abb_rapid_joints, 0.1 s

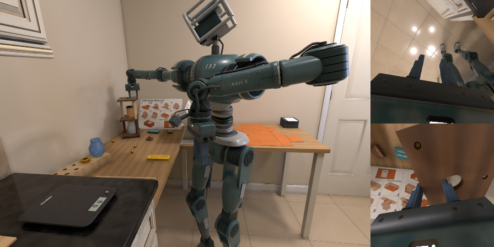R joints 89 101 -83 39 -104 87 -127, 119 -849 317, -7 -18 -98, 90 -43 1, 44. L joints 108 66 -115 123 92 -80 36, 371 272 271, -1 0 -100, -35 -94 0, 37. Torso joints 502. Base. Camera 727 672 536, -58 -77 -28, -79 61 -3
T_ROB_R: MoveAbsJ [89.1,101.0,-82.6,39.4,-103.6,86.9,-126.7], vmax, fine, tool0;
T_ROB_R: g_MoveTo 43.8;
T_ROB_L: MoveAbsJ [108.0,65.6,-114.6,123.2,92.0,-79.8,35.6], vmax, fine, tool0;
T_ROB_L: g_MoveTo 36.9;
Set_torso [502.3];
Set_base [0.0,0.0,0.0];

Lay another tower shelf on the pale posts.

T_ROB_R: MoveAbsJ [89.1,101.5,-84.0,40.2,-102.5,86.0,-126.1], vmax, fine, tool0;
T_ROB_R: g_MoveTo 33.8;
T_ROB_L: MoveAbsJ [108.0,65.7,-114.6,123.2,92.0,-79.7,35.5], vmax, fine, tool0;
Set_base [0.1,0.2,0.0];
